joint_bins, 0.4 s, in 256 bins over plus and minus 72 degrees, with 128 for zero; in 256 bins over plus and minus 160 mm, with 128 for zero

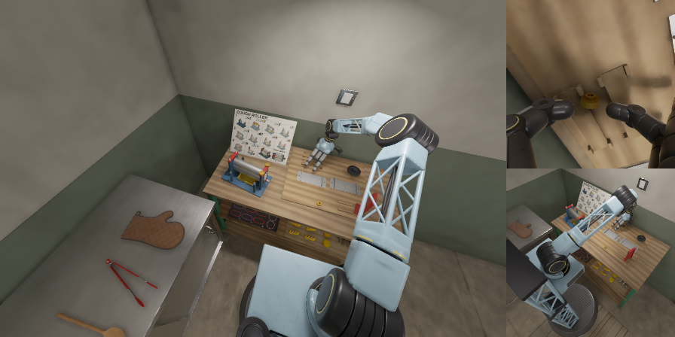R joints 16 68 30 69 -35 53 -131, 896 15 899, 0 0 -100, -87 49 0, 41, tips 0 -33 158, 30 121 161, 0 31 160, -30 125 157. Torso joints 631. Base. Head 17 52. Camera 13 248 1775, 59 17 -79, 29 -96 1

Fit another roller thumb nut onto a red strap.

128 129 128 128 128 127 128 69 128 128 128 128 128 128 128 128 128 128 128 128 128 128 128 128 128 128
